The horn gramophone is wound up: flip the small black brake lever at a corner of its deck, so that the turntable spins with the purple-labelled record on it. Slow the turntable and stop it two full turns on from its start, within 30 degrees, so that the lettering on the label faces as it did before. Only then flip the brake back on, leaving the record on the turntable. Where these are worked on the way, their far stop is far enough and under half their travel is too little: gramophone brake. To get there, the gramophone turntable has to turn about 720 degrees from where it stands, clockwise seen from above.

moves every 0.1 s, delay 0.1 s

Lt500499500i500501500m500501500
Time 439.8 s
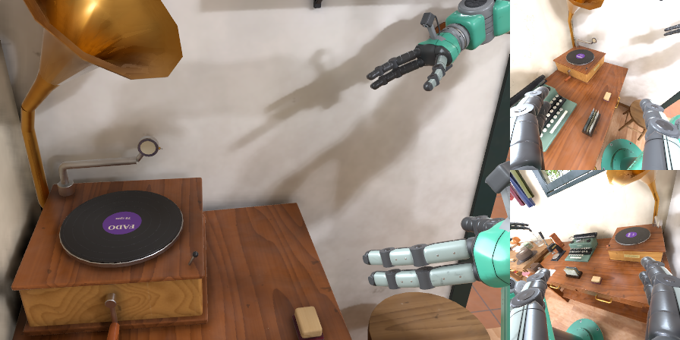C531 R571602504425535444450526583126t500425646i512574647m488574647e674567508 L546595367453552571584502554126t500575645i512426647m488426647e642555323

R498503498501499500500t500506500i500494500m500494500 L499502503t500494500i500506500m500506500
R496508495503498501500t500512500i500489500m500489500e494494498 L497504508499499499500t500488500i500512500m500512500
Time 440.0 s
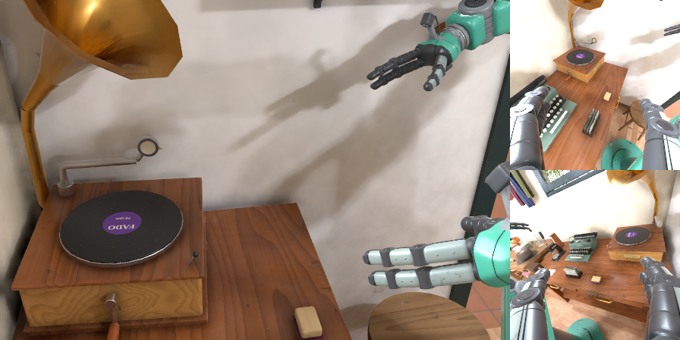C531 R571603503425535443449525582126t500426646i512572647m488572647e674567508 L546595367453552571584502554126t500573646i512428647m488428647e642555323

R492517491507496501500t500511500i500489500m500489500e489495498 L493508516498498498500t500488500i500512500m500512500
R487527487511494502500t500509499i500490499m500490499e486501501 L488512524498498498500t500490500i500511500m500511500
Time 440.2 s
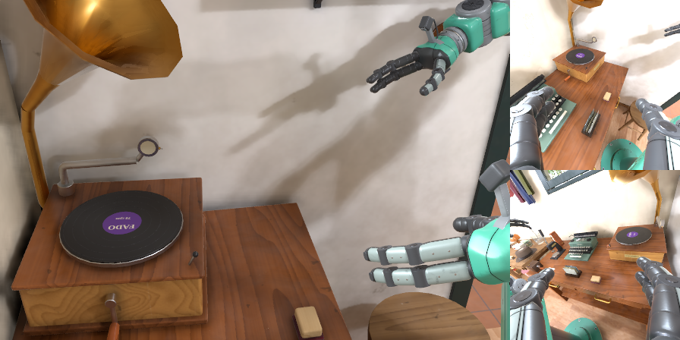C531 R569606502427537443447521582111t500435646i512564647m488564647e672566507 L544597370453554570583502555110t500564646i512437647m488437647e641554324

R484529485512494502500t500507500i500489500m500489500e485505504 L487513527498497498500t500493500i500511500m500511500e487491509
R483526487511494501500t500506500i500489500m500489500 L489513526498497498500t500495500i500511500m500511500e488490511
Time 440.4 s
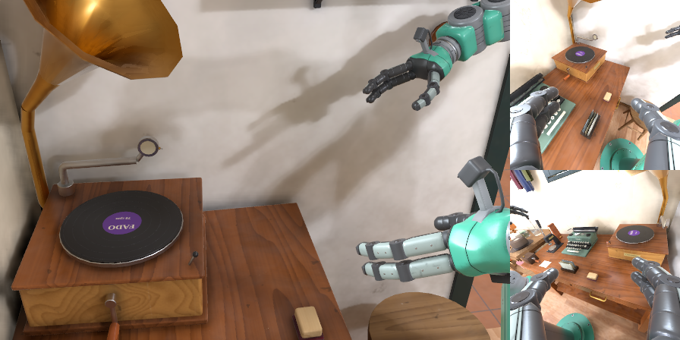C531 R565613498429541443443513581101t500440646i512558647m488558647e669567508 L541600376453556568583501556100t500560646i512443647m488443647e637552325

R484522490510495501500t500506500i500488500m500488500 L491512523498497499500t500495500i500511500m500511500
R484521491509495502500t500506500i500489500m500489500 L490511521498497499500t500494500i500511500m500511500
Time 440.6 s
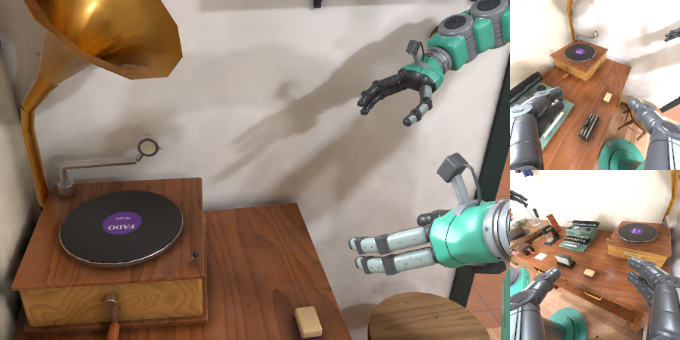C531 R562618496431544443439507579090t500443646i512551647m488551647e665568509 L539603381452557567582501558090t500557646i512450647m488450647e634550327

R481519492509496502500t500507500i500489500m500489500 L490510521498497499500t500493500i500511500m500511500
R480518492509496501500t500508500i500488500m500488500 L490510521498498499500t500492500i500512500m500512500
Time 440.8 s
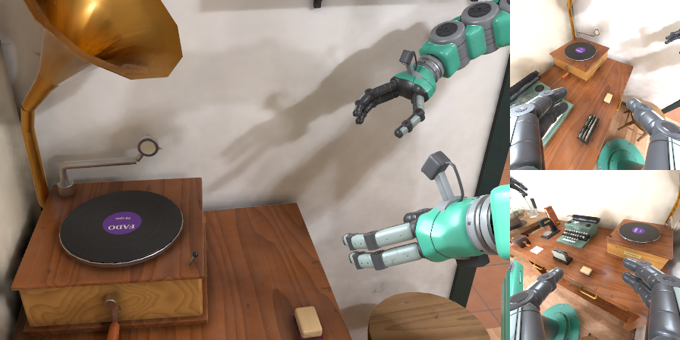C531 R558622494432547444436501577080t500447646i512544647m488544647e661569511 L537605385452559565581501559080t500553646i512456647m488456647e631548327

R479518493509495501500t500509500i500495500m500495500 L490510521498497499500t500491500i500505500m500505500
R478518494509495502500t500509500i500495500m500495500 L491511522498497498500t500491500i500505500m500505500
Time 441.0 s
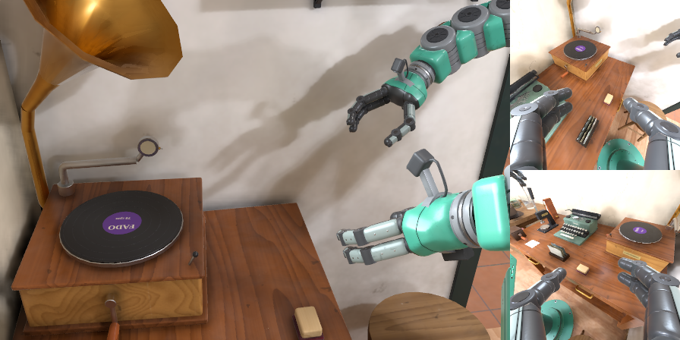C531 R554626493434550444434495575069t500452646i512538647m488538647e656570512 L535607390452561563580500560069t500548646i512462647m488462647e626547328

R476516494510495502500t500509500i500497500m500497500 L490511522498497499500t500491500i500503500m500503500
R475515496510495502500t500509500 L489511522498497499500t500491500
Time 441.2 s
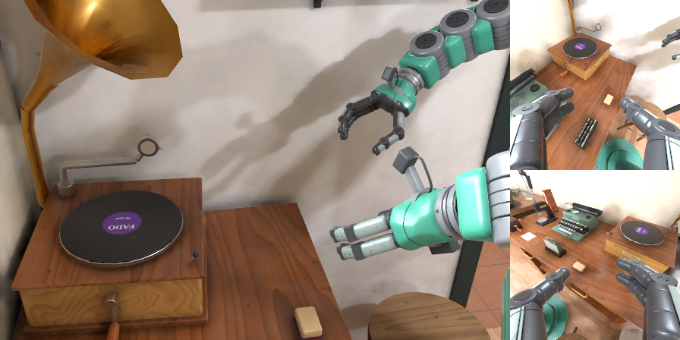C531 R549629492435553445431489571063t500457646i512537647m488537647e650570513 L533610394452562562579500561062t500542646i512463647m488463647e622545329

R473514497510495501500t500503499i500494499m500494499 L488512522498497499500t500497499i500506499m500506499
R469513498511495502500t500501500i500499500m500499500 L487514525498497498500i500501500m500501500
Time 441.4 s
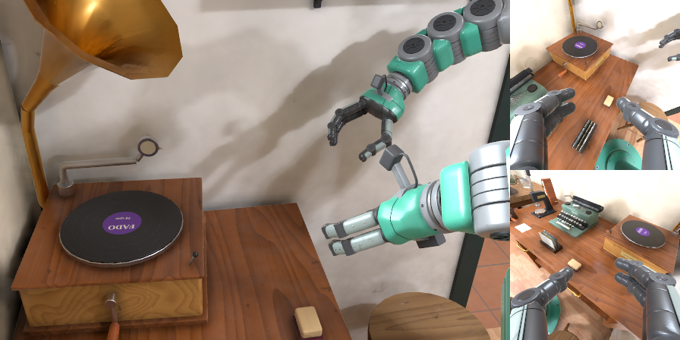C531 R543633491437556446428484567056t500462646i512535647m488535647e644570515 L530612399452564560578500563056t500538646i512465647m488465647e617544332

R465513499512494503500t500503500i500498500m500498500 L486515528498497498500t500498500
R460512501514494503500t500502500i500502500m500502500 L485517530498496498500
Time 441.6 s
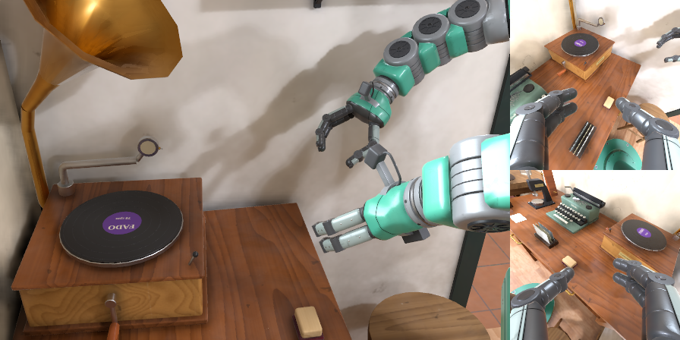C531 R536636491439559448425477562055t500462646i512534647m488534647e635570515 L527616405452566558577499564055t500539645i512466647m488466647e611543337

R454512503515493503500t500502500i500501500m500501500 L482519533497496498500i500499500m500499500
R451511504516492503500 L481522536497496497500t500499500
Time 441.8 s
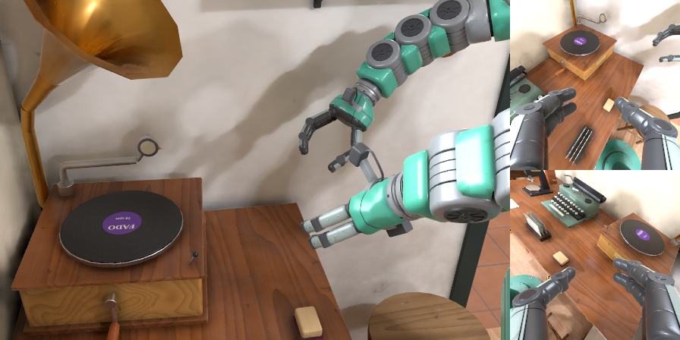C531 R526638491441564451422469554054t500463646i512535647m488535647e625569515 L524620411452568555575499566054t500536646i512465647m488465647e605542345

R449509506517492503500 L480522536497496497500
R448507506517492504500 L479524535497496497500
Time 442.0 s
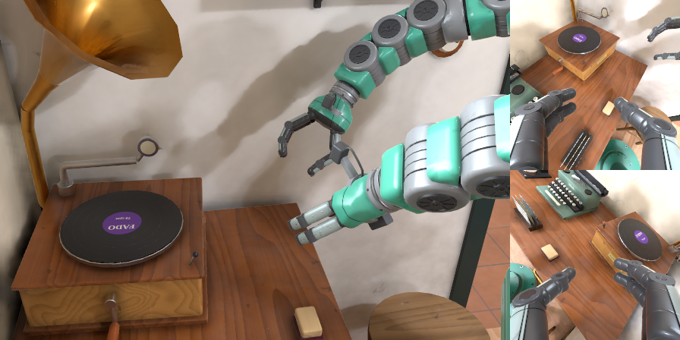C531 R516641493443568454419462545054t500464646i512535647m488535647e613568513 L519624419453571552573499568054t500536646i512465647m488465647e599542354

R447506508517492504500 L479524535497496497500
R449506508517492504500 L479524535498496497500
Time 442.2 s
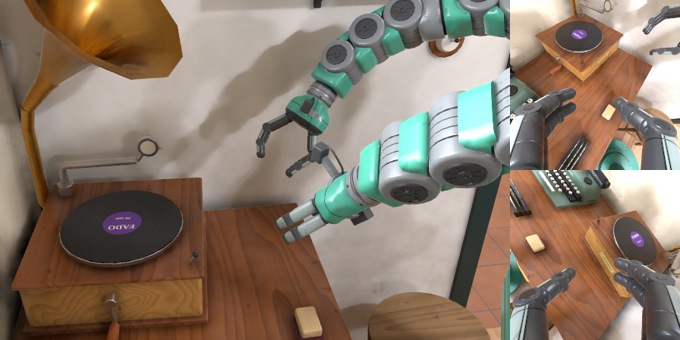C531 R504642494444572459417456534054t500464646i512535647m488535647e601567511 L515630426453574548571499570054t500536646i512465647m488465647e593543365

R448505509518492504500 L478525534498496498500
R448506509518492504500 L478526532497496497500
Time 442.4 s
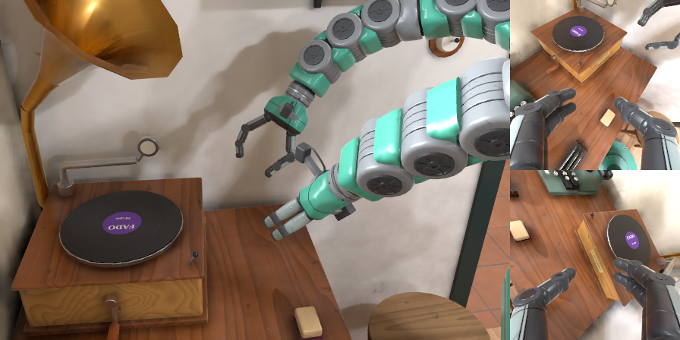C531 R494644496445576464416450523054t500464646i512535647m488535647e589568507 L510635434453576545569499572054t500536646i512465647m488465647e588546375

R448505509517492504500 L477527531497496497500
R449507509517492504500 L476526530498496497500
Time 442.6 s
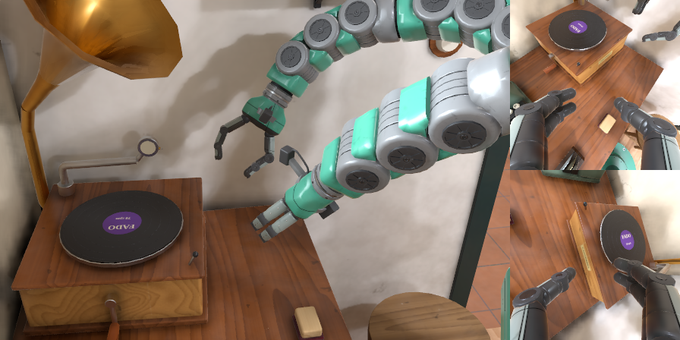C531 R483645498446578469416446511054t500464646i512535647m488535647e578569503 L505640440454578542567500574054t500536646i512465647m488465647e583549386

R450509507517492504500 L475528527498497497500
R453513505516493504500 L475528524498497497500
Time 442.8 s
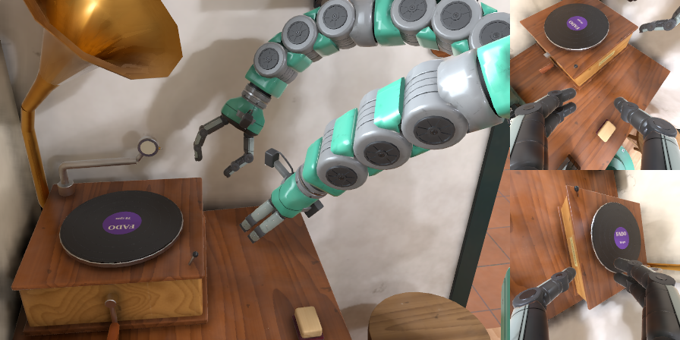C531 R472647500446581475417444498054t500464646i512535647m488535647e567572499 L501646446455580539565500576054t500536646i512465647m488465647e578553396

R459514503515494504500 L476525519498497498500
R468516501512495503500 L480521513499497498500
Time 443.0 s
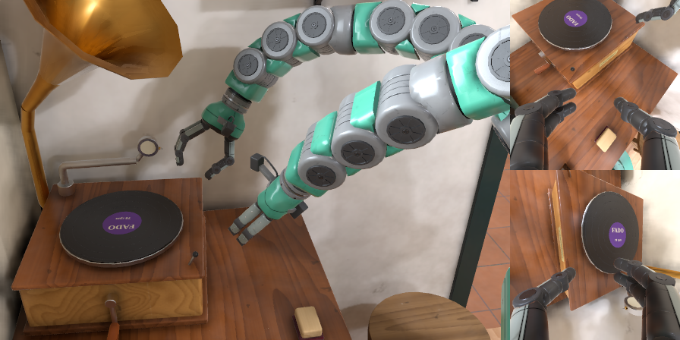C531 R463650501446582481419443488054t500464646i512535647m488535647e559575495 L496652451456582535563501578054t500536646i512465647m488465647e573558403

R479512500509496503500 L486514508500498499500
R489509500506498502500 L491510504500499499500
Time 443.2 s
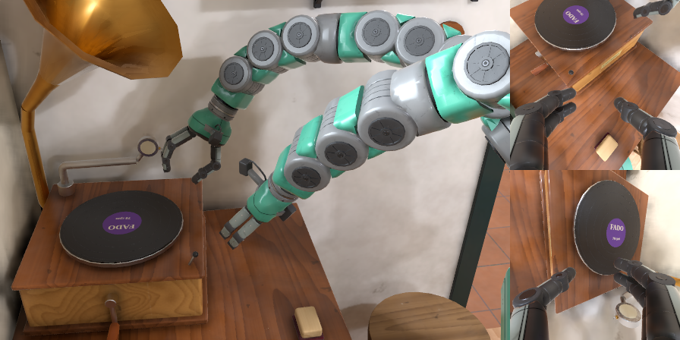C531 R458653501445582484420443481054t500464646i512535647m488535647e554578492 L492655453456583534562500579054t500536646i512465647m488465647e570561406

R496503500
R499500500 L499501500
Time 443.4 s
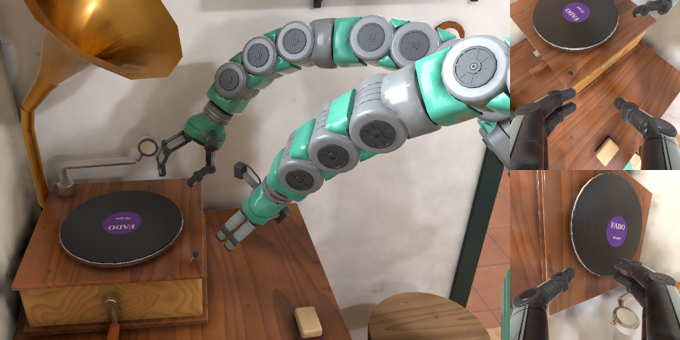C531 R457654501445582486421443480054t500464646i512535647m488535647e553578491 L491656453456583534562500579054t500536646i512465647m488465647e568561407

hold
hold
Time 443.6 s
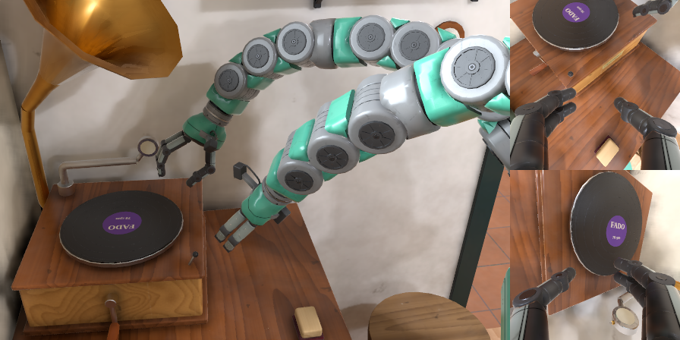C531 R457654500444582486421443480054t500464646i512535647m488535647e553578491 L491656453456583534562500579054t500536646i512465647m488465647e568561407

R498511500 L498506503
R496521499 L496513506
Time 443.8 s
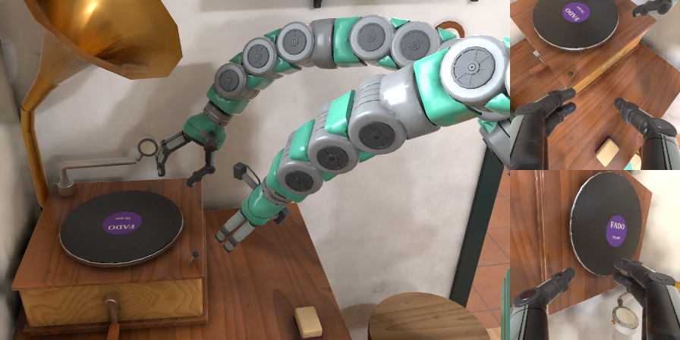C531 R457655501444582486421443480054t500464646i512535647m488535647e553579492 L491657453456583534562500579054t500536646i512465647m488465647e568562407

R493526497 L493520508
R490525496 L491522509
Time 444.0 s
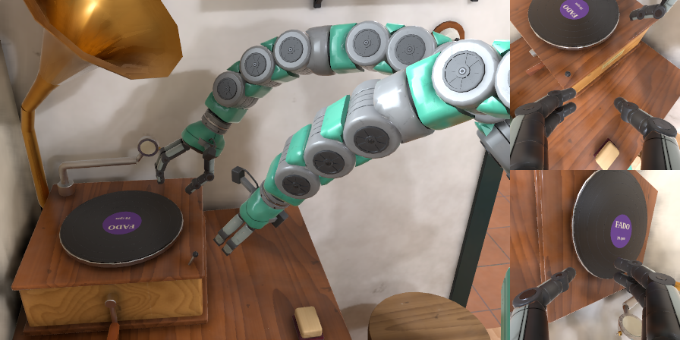C531 R455661500445582486421443480054t500464646i512535647m488535647e551583491 L490661455456583534562500579054t500536646i512465647m488465647e565564409

R489519495 L490521508
R491511495 L491518506
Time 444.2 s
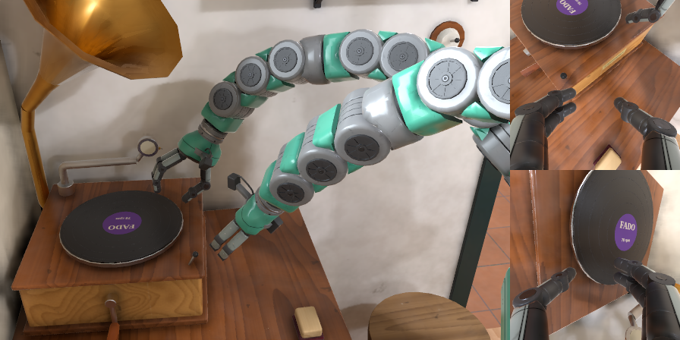C531 R453665499444582486421443480054t500464646i512535647m488535647e548586491 L488666457456583534562500579054t500536646i512465647m488465647e561567411

R492505495 L492512503
R493501495 L494507501
